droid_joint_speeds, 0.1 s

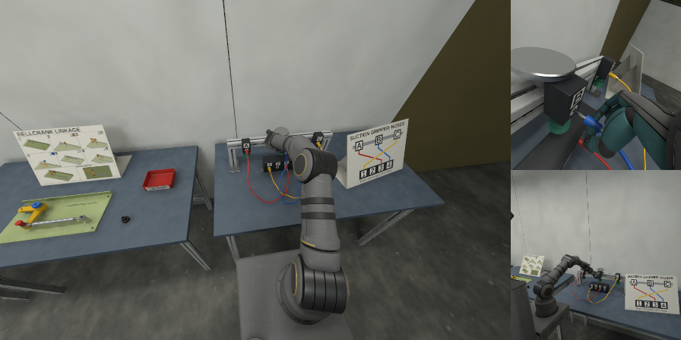R joints 15 54 22 70 107 -53 -46, 660 -112 161, 40 3 -92, 7 -100 0, 5, tips 14 25 91, 15 46 92, 5 38 53. Torso joints 593. Base. Head -9 49. Camera 18 147 783, 65 -10 -75, -15 -99 0

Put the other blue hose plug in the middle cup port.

[0.00, 0.00, 0.00, 0.00, 0.00, 0.00, -0.01, 1.00, 0.013, 0.030, -0.019, 0.007, -0.021, -0.018, 0.000, 0.000, 0.000, 0.000, 0.000, 0.000, 0.00, 0.00, 0.00]
